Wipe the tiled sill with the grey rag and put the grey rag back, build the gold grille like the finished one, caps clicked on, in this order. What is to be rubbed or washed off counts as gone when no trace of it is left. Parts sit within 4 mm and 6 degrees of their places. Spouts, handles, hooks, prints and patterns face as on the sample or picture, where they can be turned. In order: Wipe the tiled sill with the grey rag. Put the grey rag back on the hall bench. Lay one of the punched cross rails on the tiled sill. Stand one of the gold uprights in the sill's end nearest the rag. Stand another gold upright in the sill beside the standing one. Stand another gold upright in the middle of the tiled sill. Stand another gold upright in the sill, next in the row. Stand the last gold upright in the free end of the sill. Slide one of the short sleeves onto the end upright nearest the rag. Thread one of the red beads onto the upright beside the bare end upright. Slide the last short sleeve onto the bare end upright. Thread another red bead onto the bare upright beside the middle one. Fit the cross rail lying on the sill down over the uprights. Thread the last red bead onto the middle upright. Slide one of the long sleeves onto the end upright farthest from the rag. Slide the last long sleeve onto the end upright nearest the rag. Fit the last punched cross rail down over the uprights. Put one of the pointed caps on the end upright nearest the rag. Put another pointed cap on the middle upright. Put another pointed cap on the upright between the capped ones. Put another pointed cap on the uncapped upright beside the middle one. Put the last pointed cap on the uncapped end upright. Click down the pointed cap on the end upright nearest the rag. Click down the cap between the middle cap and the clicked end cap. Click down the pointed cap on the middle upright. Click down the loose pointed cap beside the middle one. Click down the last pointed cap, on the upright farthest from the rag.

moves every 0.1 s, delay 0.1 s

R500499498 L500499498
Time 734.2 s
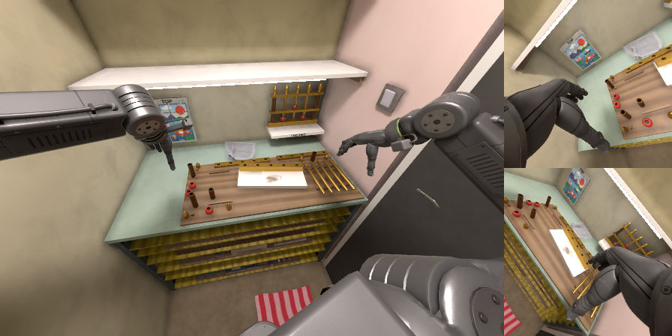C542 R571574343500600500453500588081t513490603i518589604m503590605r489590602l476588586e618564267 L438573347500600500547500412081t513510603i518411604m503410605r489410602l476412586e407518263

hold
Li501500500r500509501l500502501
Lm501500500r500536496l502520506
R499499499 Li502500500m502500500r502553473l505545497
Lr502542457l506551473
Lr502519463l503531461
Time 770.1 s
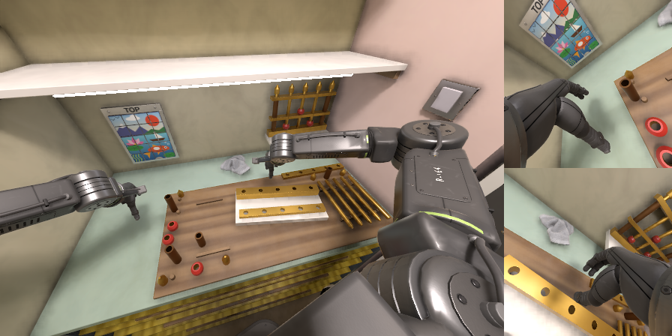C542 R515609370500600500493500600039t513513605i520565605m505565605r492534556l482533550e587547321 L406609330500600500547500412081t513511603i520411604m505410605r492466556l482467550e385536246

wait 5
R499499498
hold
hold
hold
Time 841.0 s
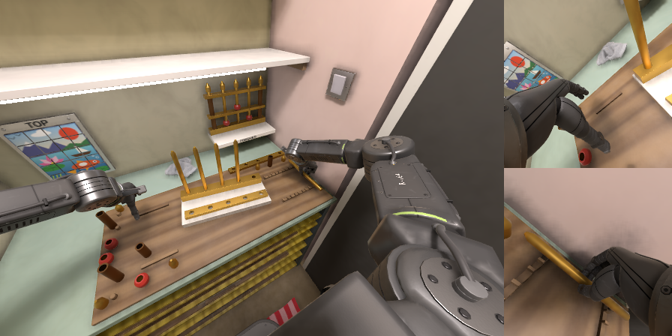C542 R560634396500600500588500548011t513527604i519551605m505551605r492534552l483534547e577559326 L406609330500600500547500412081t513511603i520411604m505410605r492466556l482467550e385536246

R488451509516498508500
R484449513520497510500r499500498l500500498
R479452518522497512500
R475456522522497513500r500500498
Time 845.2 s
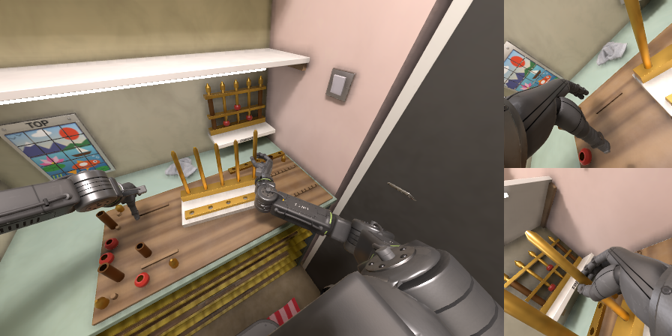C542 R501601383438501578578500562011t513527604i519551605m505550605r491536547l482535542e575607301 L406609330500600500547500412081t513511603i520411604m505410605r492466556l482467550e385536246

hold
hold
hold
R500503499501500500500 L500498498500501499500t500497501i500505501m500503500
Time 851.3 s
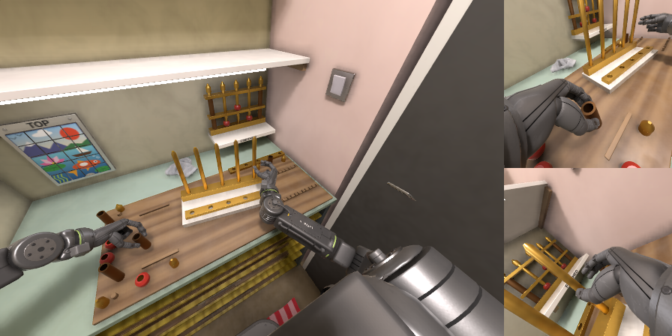C542 R505607377438500578578498562026t512520605i520558605m505558605r491534555l482533550e574616286 L414620310550586499497500400019t513477604i520446605m506445605r492467550l482467545e375553220

L515441542
L517441543e512472535
L518442544i499505499r500499499l500499499
L519443545
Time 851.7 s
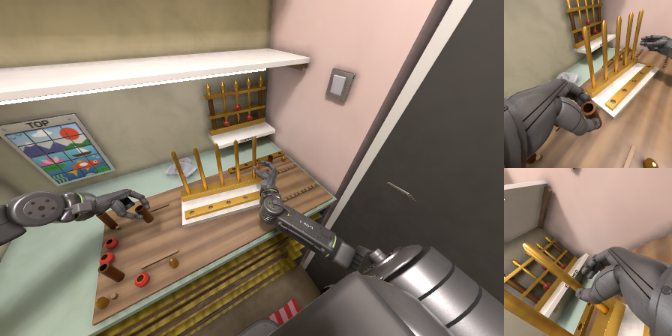C542 R505607377438500578578498562026t512520605i520558605m505558605r491534555l482533550e574616286 L418602323550586498497500400019t513477604i520446605m506445605r492467549l482466544e377546230

L519444545
L520445546
L521446546r500499499
L521448546e532480543
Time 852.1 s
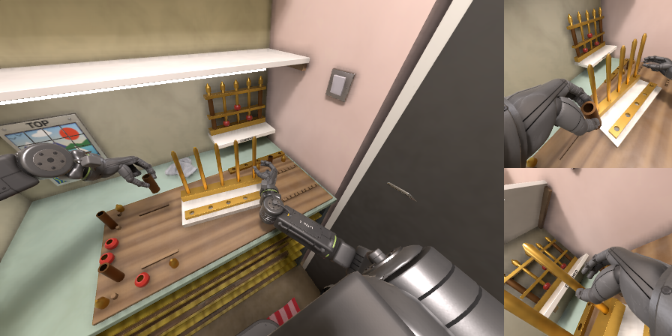C542 R505607377438500578578498562026t512520605i520558605m505558605r491534555l482533550e574616286 L423586335550586498496499400019t513477604i519445605m506445605r492466548l482465543e383538243

L522451545
L521458542
L519468536
L514482527
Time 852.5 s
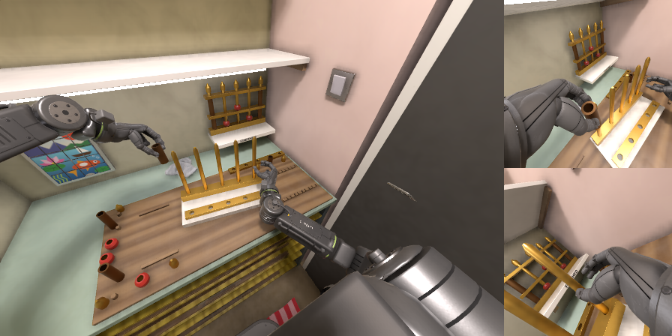C542 R505608377438501578578498562026t512520605i520558605m505558605r491534555l482533550e574616286 L429570351550586498496499400019t513477604i519445605m506445605r492465547l482465543e393533256

L510493517
L505499509
hold
hold
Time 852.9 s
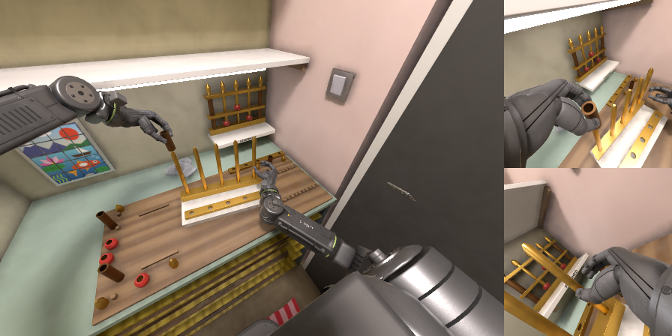C542 R505608377438501578578498562026t512520605i520558605m505558605r491534555l482533550e574616286 L433564360550586498496499400019t513477604i519445605m506445605r492465547l482465543e400532263

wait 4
L499499498
hold
hold
hold
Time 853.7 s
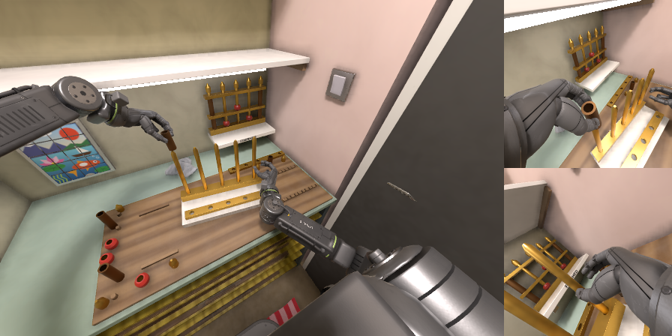C542 R505608377438500578578498562026t512520605i520558605m505558605r491534555l482533550e574616286 L433565360550586498497500400019t513477604i519445605m506445605r492465547l482465543e400533263

L500501498501500502500
L500502497501500505500
L500504497502500507500
L500507497502500508500
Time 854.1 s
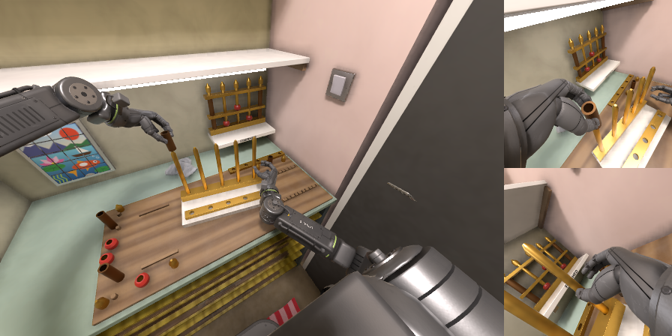C542 R505608377438500578578498562026t512520605i520558605m505558605r491534555l482533550e574616286 L433565360548588499497501400019t513477604i519445605m506445605r492465547l482465543e400532263

L501511497502500507500
L500515498
L500520498
L500526498e499508502
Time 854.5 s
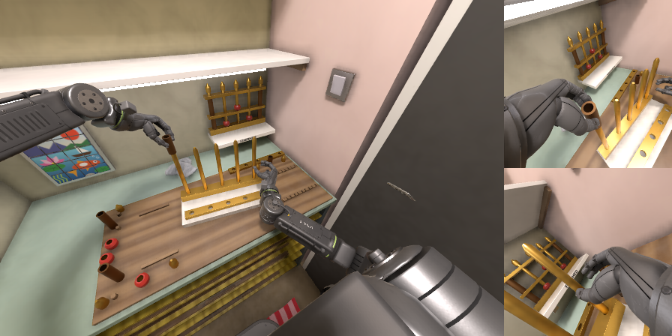C542 R505608377438500578578498562026t512520605i520558605m505558605r491534555l482533550e574616286 L433569360542591501497502400019t513477604i519445605m506445605r492465547l482465543e399531263

L500537498
L501546498
L501555498
L501559498
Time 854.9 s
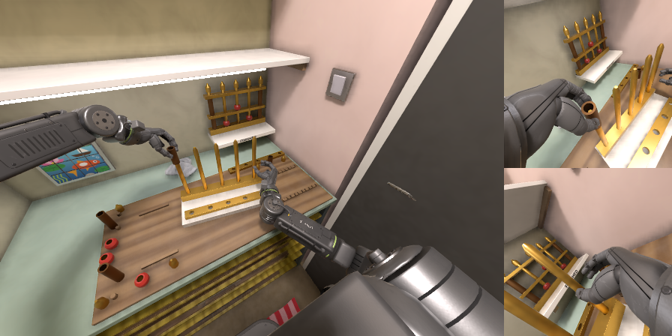C542 R505607377438500578578498562026t512520605i520558605m505558605r491534555l482533550e574616286 L433579360541591501497502400019t513477604i519445605m506445605r492465547l482465543e399535263

L500562498
L500562498e502534507
L500559498e504532507
L501553498
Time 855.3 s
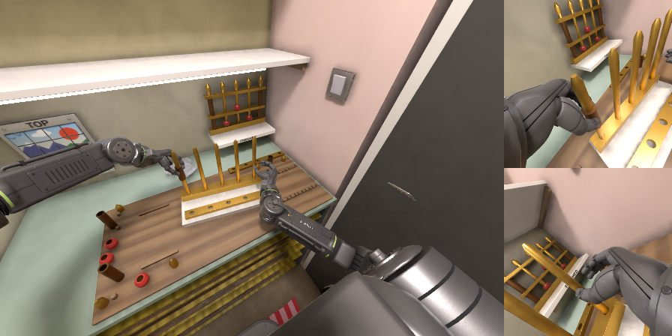C542 R505607377438501578578498562026t512520605i520558605m505558605r491534555l482533550e574616286 L433598360541591500497502400019t513477604i519445605m506445605r492465547l482465543e398545264

L501544498
L501534498
L500524499
L500516498
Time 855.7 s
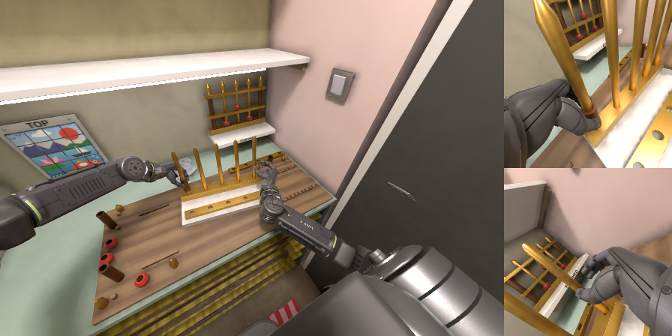C542 R505607377438501578578498562026t512520605i520558605m505558605r491534555l482533550e574616286 L434615360541591500496502400019t513477604i519445605m506445605r492465547l482465543e399554266

L500509499
hold
hold
hold
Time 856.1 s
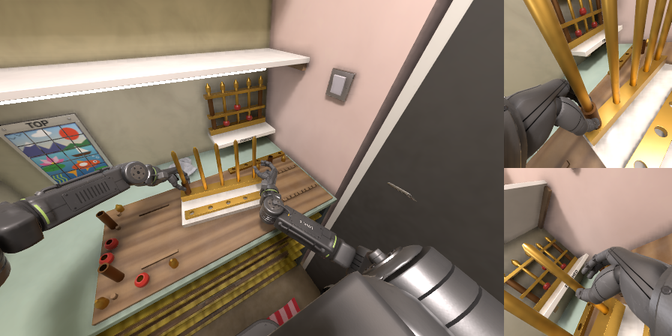C542 R505607377438500578578498562026t512520605i520558605m505558605r491534555l482533550e574616286 L434618360541591501497502400019t513477604i519445605m506445605r492465547l482465543e400557266

hold
R498495496500498498500t501495500i500506500m500506500 L500499498t500494499i500503499m500503499
R495492492500496497500t501490500i500510500m500510500e502500497 Lt499500500i500501500m500501500
R489490482500491494500e502503489 Lt500501500i500499500m500499500
R481490471500487491500t500495500e502507481 Lt500501500i500498500m500498500
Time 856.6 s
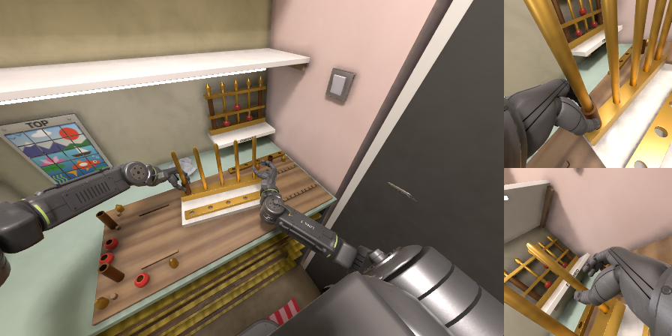C542 R505607376437502577577497563035t513516605i520564605m505564605r491534555l482533550e575616286 L434618360541591501497502400020t513478604i520445605m506445605r492465547l482465543e400557266

R473494461500483488500e501509476 Lt500502500i500497500m500497500
R468496456500481486500e505504482 Lt500502500i500497500m500497500
R464500453500479486500e510498491 L496498499t500504500i500495500m500495500r500501503l500500502
R462502452500478485500e513493501 L491496499t500504500l500501503
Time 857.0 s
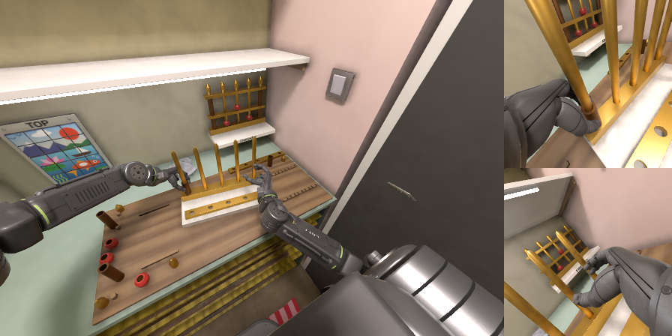C542 R497605365426510566565489575045t513511605i520568605m505568605r491534555l482533550e576618279 L434618360541591501497502400025t513480604i520442605m506442605r492465547l482465543e400557266

R461505452499478485500e512491508 L484494499i500497500r500501506l500502505
R460507452499478484500e509491513 L479493499
R460507453499478484500e504492516 L479494498l500500502
R459508453499478484500e499493519 L484495498r500500502l501500501
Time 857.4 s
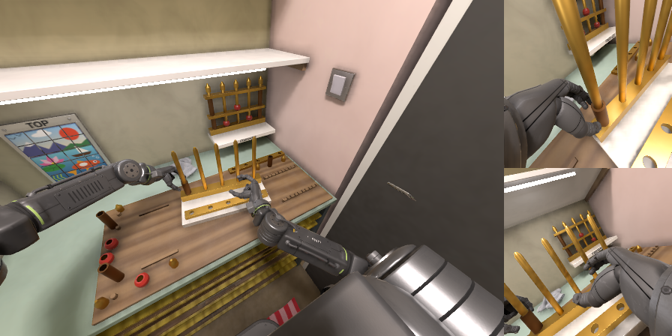C542 R483607348414525545541480589045t513511605i520568605m505568605r491534555l482533550e579616280 L428617360541591501497502400033t513483604i520438605m506438605r492466553l482467548e399557265

R459508454499478484500e494494522 Lr500500502l501500502
R458509455499478484500e489495525
R458509456499478484500e483497526 Ll500500501
R457510456499478484500e477498527
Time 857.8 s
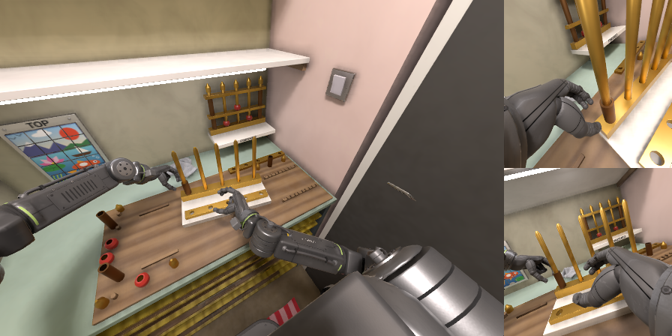C542 R470610333412541524515476596045t513511605i520568605m505568605r491534555l482533550e578615286 L425616360541591501497502400033t513484604i520438605m506438605r492466555l482467550e398558264

R456510457499479483500e471499528
R456510458499479483500e466499528
R455511458498479483500e461499527
R455511459498479483500e457498526 L500499499
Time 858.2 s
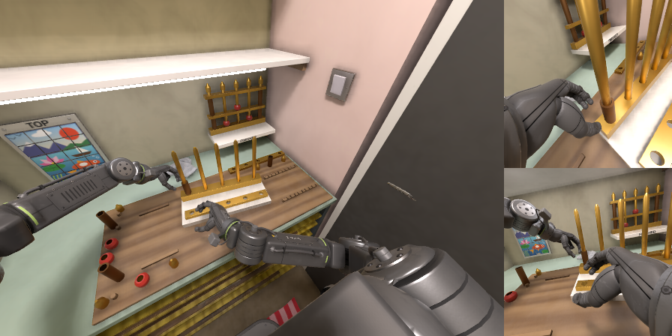C542 R457613320416554507492476597045t513511605i520568605m505568605r491534555l482533550e569615293 L425616360541591501497502400033t513484604i520438605m506438605r492466555l482467550e398558264

R455511459498479483500e452497525
R455511460499479482500e448495524
R454512461499479482500e445493521
R454512462499479482500e443487523
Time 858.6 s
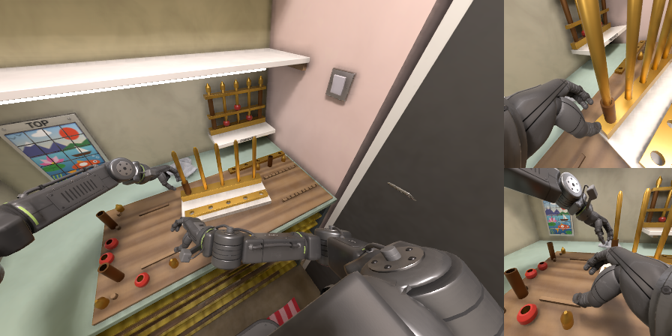C542 R442618305430570486464482592045t513511605i520568605m505568605r491534555l482533550e555615300 L425616360541591501497502400033t513484604i520438605m506438605r492466555l482467550e398558264

R455513463499479483500e442483521
R457514465499480483500e443482517
R462515471499482485500
R469514477499485487500
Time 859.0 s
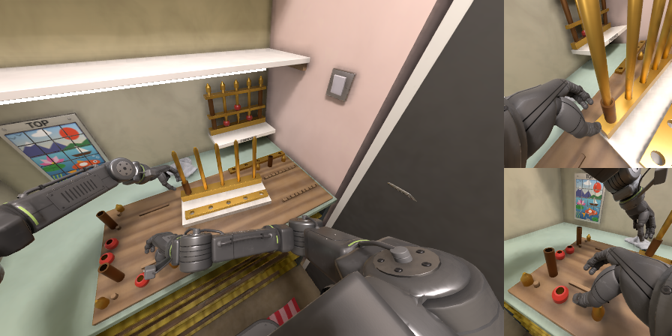C542 R430622295447580473444490582045t513511605i520568605m505568605r491534555l482533550e537611306 L425616360541591501497502400033t513484604i520438605m506438605r492466555l482467550e398558264

R479512484500489490500
R487509490500493493500
R494506495
hold
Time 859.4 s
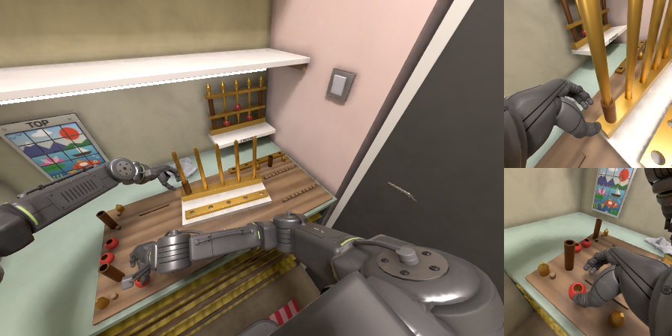C542 R422627288461586466432498574045t513511605i520568605m505568605r491534555l482533550e526608307 L426616360541591501497502400033t513484604i520438605m506438605r492466555l482467550e398558264

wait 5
L502499499
hold
hold
hold
R500505498
R500511497
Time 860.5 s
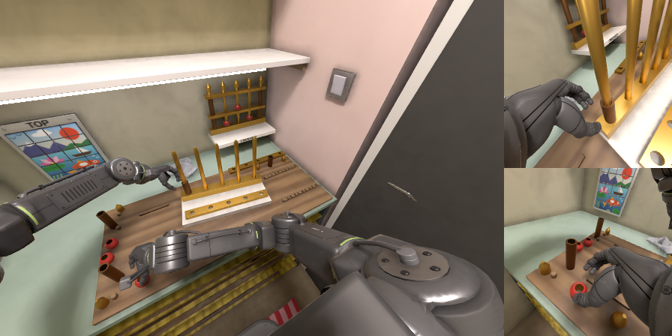C542 R421628288463586466431499573045t513511605i520568605m505568605r491534555l482533550e525607307 L426616360541591501497502400033t513484604i520438605m506438605r492466555l482467550e398558264

R499519497500500499500
R498523496
R498522497
R499518497
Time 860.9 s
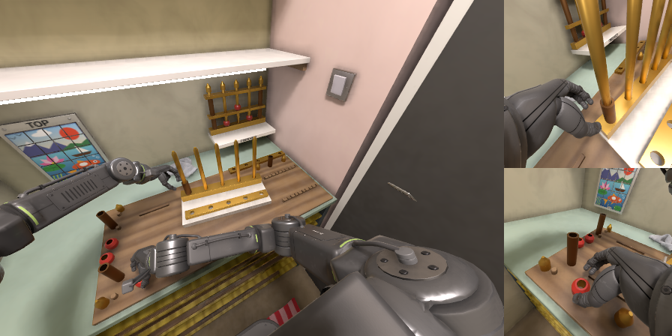C542 R421632287464587466431500573045t513511605i520568605m505568605r491534555l482533550e525609306 L426616360541591501497502400033t513484604i520438605m506438605r492466555l482467550e398558264

R500511497
hold
hold
Rt500504500i500497500m500498500
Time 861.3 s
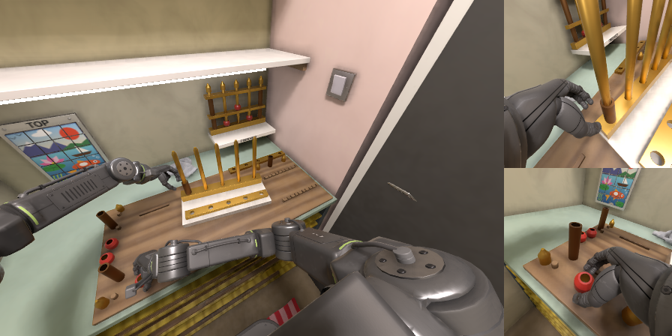C542 R420637286464587466431500573045t513511605i520568605m505568605r491534555l482533550e525611304 L426616360541591501497502400033t513484604i520438605m506438605r492466555l482467550e398558264

Rt500506500i500491500m500492500
Rt500506500i500495500m500490500
Rt500505500i500495500m500496500
Rt500504500i500496500m500496500
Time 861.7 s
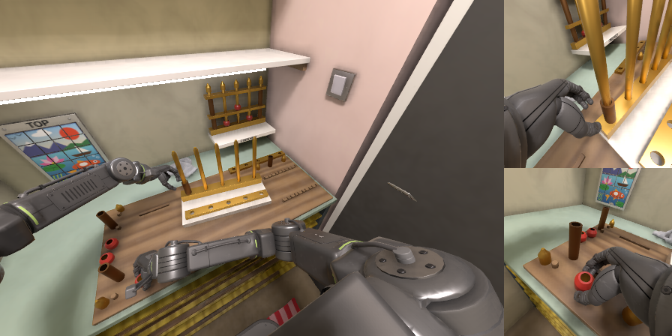C542 R420637286464587466431500573036t513515605i520562605m505563605r491534555l482533550e525611304 L426616360541591501497502400033t513484604i520438605m506438605r492466555l482467550e398558264

Rt499500500i500498500m500500501
Rt500505499m500498500
Rt501510497i499497499m500496498r500500497l500500498
R501499500t501514497i499495499m500494498
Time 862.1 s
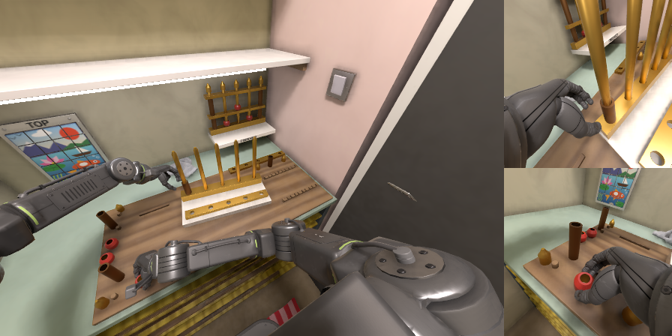C542 R420637286464587466431500573030t513517605i520560605m505560606r491534555l482533550e525611304 L426616360541591501497502400033t513484604i520438605m506438605r492466555l482467550e398558264

R501494500t501512498i499494499
R502486501t501512498i499493499m499492498r500500498l501500498e498494507
R507476506500504500500r500500498e500492509
R514467514500509500500r500500498l501500498e504490513
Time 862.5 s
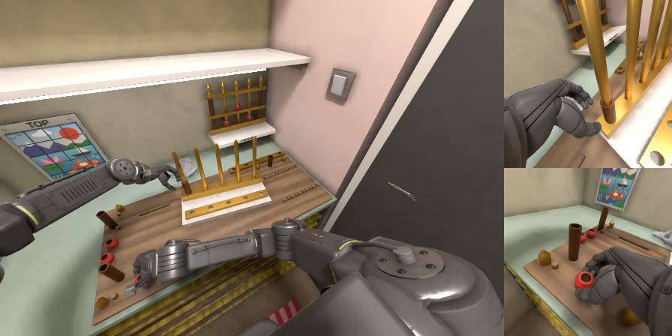C542 R420636286464587466431500573027t513519604i520559605m505559605r491534552l482533548e525610304 L426616360541591501497502400033t513484604i520438605m506438605r492466555l482467550e398558264

R524462525500515500500m500493498r500500498l500500498e511484521
R532460534500519500500e518482525
R537460541500521500500t500513497r500500498l500500498e522476530
R539461544500522500500e523454544
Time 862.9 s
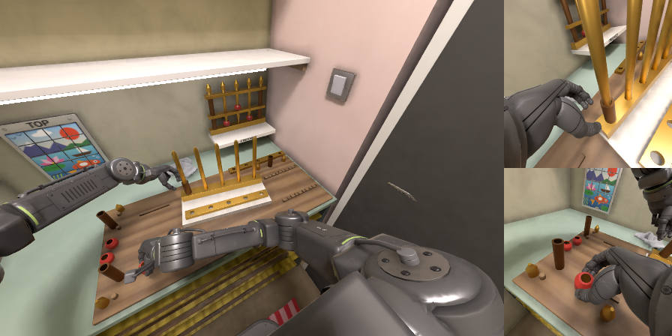C542 R426625293460587471442500581027t513519605i520559605m505559605r492534550l482533545e528606310 L426616360541591501497502400033t513484604i520438605m506438605r492466555l482467550e398558264

R540462545500522500500e523426556
R540463547500523499500r500501499l500501499e523407557
R541463548500523499500e524402547
R541464549500523499500e526408533
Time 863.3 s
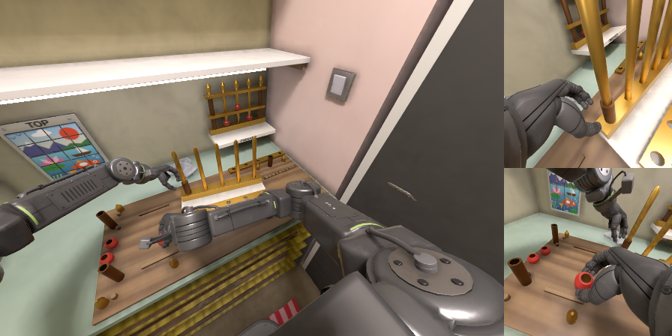C542 R437613308453586481462500593027t513519604i520559605m505559605r492534549l482534544e535588325 L426616360541591501497502400033t513484604i520438605m506438605r492466555l482467550e398558264

R540463549500523499500e526416521
R539463549500524500500r500501499l500501499e527424512
R539463550500524500500e528433505 Le502501502
R538463549500523500500e526438499
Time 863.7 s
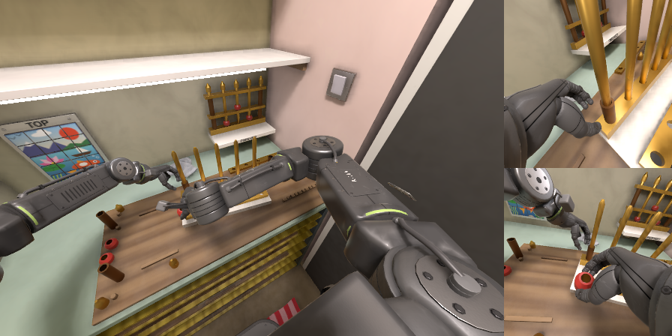C542 R450602324450587493487500599027t513519604i520559605m505559605r492535548l482535543e543560334 L426616360541591501497502400033t513484604i520438605m506438605r492466555l482467550e398558264

R538464549500523499500e526440495
R537464550500523499500e523441491
R536464550500524499500e520443488
R536464550500524500500e516447485
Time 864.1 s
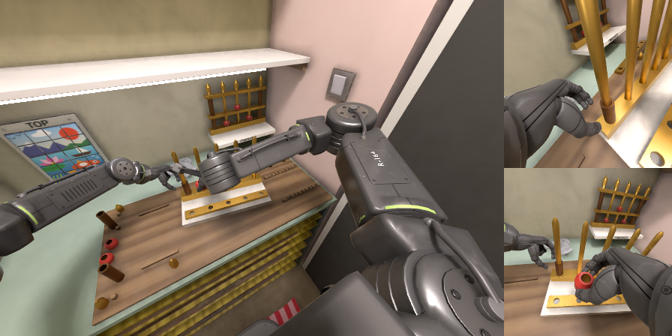C542 R461591340450587506511500599027t513519604i520559605m505559605r492535547l482535542e552541333 L426616360541591501497502400033t513484604i520438605m506438605r492466555l482467550e398557264

R535464550500524500500e512447482
R535464551500524500500e508451481
R534465550500524500500e504458482
R532468549500523500500e500468485
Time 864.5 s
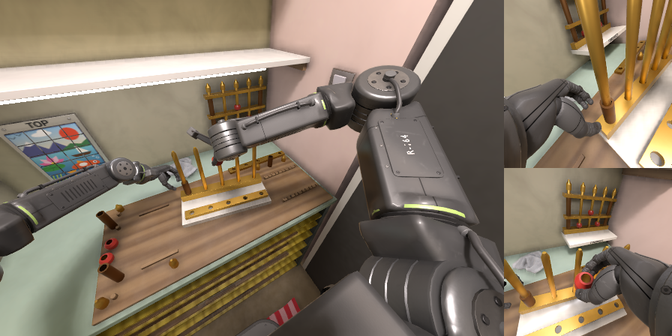C542 R472580357453587518536501593027t513519604i520559605m505559605r492535547l482535542e557524328 L426616360541591501497502400033t513484604i520438605m506438605r492466555l482467550e398557264

R528473543501521499500e496476489
R524480537501518499500e494485493
R517489526501513499500e493492497
R511496517501509500500
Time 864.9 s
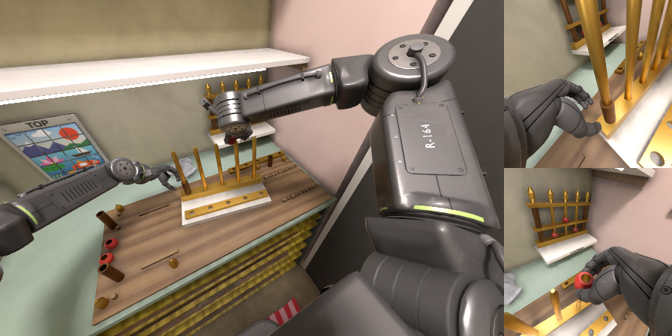C542 R482571372459587528557501582027t513519604i520559605m505559605r492535547l482535542e558515324 L426616360541591501497502400033t513484604i520438605m506438605r492466555l482467550e398557264

hold
hold
R501500500
hold
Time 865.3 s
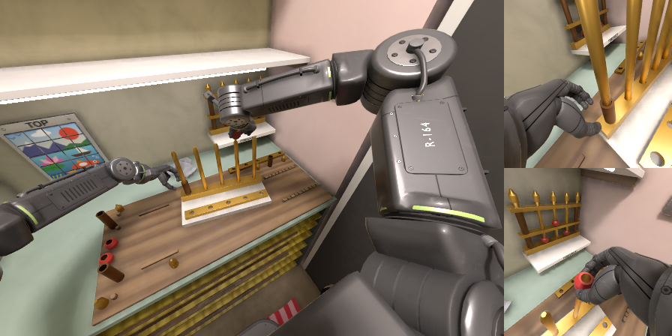C542 R484570376461587531563500578027t513519604i520559605m505559605r492535547l482535542e557515324 L426616360541591501497502400033t513484604i520438605m506438605r492466555l482467550e398557264

hold
hold
hold
R499499498
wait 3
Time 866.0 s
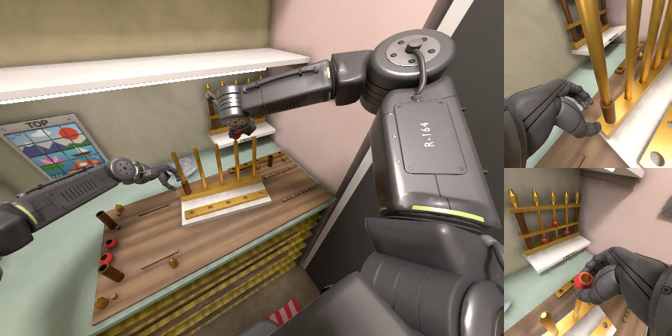C542 R484571376461587532563500577027t513519604i520559605m505559605r492535547l482535542e557515324 L426616360541591501497502400033t513484604i520438605m506438605r492466555l482467550e398557264

hold
R500503499499500499500
R499508499499500498500
R499513500
R499516500500500498500
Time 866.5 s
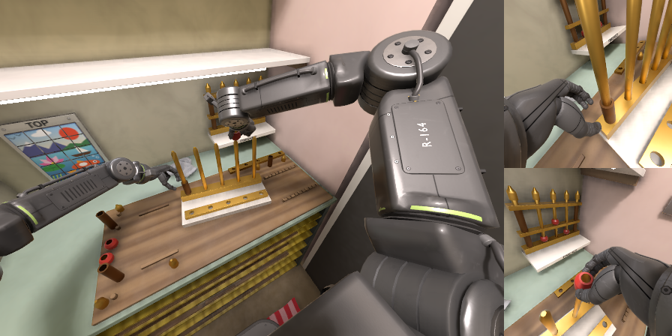C542 R484572376462587531563500577027t513519604i520559605m505559605r492535547l482535542e556515324 L426616360541591501497502400033t513484604i520438605m506438605r492466555l482467550e398557264

R500520499
R500525499
R501534498e491514508
R501545499e489518510
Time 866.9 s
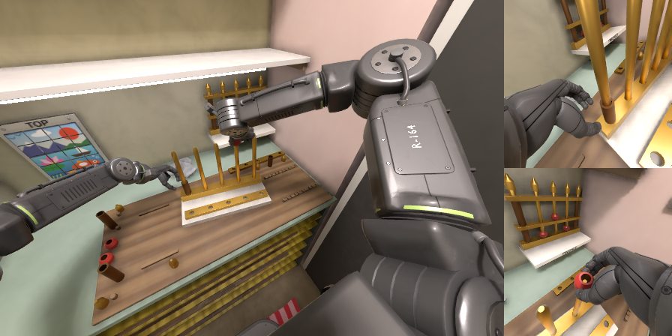C542 R484579377464588531563499577027t513519604i520559605m505559605r492535547l482535542e555517326 L426616360541591501497502400033t513484604i520438605m506438605r492466555l482467550e398557264

R501554499e487523512
R500560499e485528513
R501562498e487536514
R501562498t499512497m500492497r500501500e492544514
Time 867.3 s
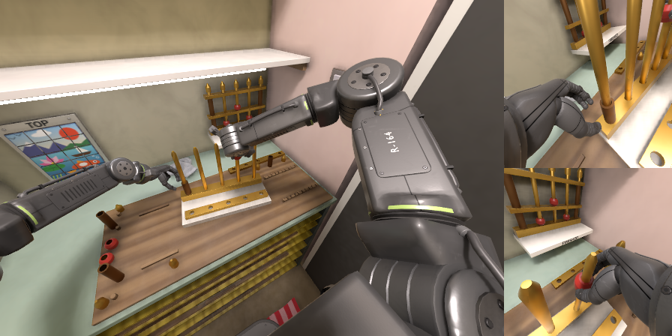C542 R484596377464588531563499577027t513519604i520559605m505559605r492535547l482535542e551524329 L426616360541591501497502400033t513484604i520438605m506438605r492466555l482467550e398557264

R501560498e496549513
R501555498e496547510
R501545498e495538507
R501535498e497531504
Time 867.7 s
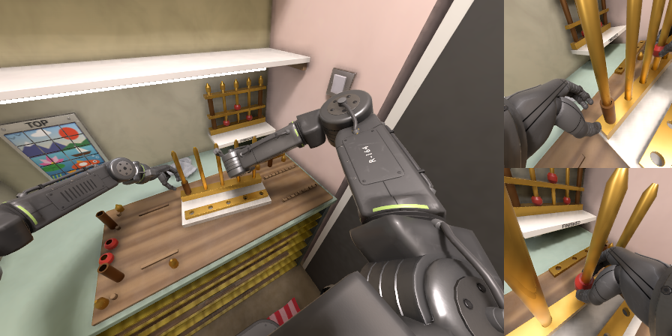C542 R484613377464588531563499577027t511519604i520558605m505558605r492536547l482535542e549538333 L426616360541591501497502400033t513484604i520438605m506438605r492466555l482467550e398557264

R501525499t502513497e497526503
R501517499e499522502
R501509499
hold
